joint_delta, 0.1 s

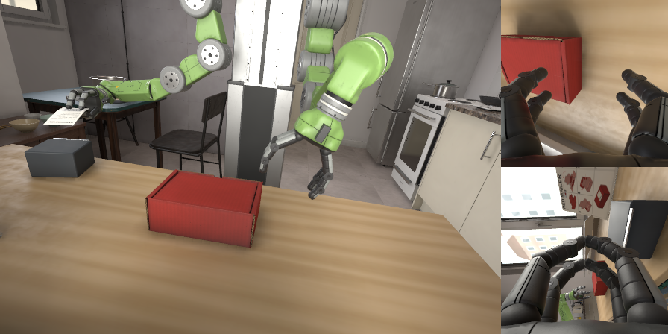R joints 90 -18 63 37 135 -135 131, 321 -514 908, 95 30 -6, -6 -2 -100, 0, tips 18 -3 145, 18 6 146, -18 5 145, -18 -4 145. L joints 8 -3 52 68 134 160 25, 511 165 878, 2 -37 -93, -3 93 -37, 99, tips 18 57 147, 18 -57 147, -18 -57 146, -18 57 147. Torso joints 670. Base. Camera 1007 158 1103, -91 -14 -40, -19 98 9

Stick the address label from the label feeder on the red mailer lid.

R499503497497503499499500t500527481i500461471m500462471r500537472 L500500500500500500500501t500500500i500500500m500500500r500500500 B500500500
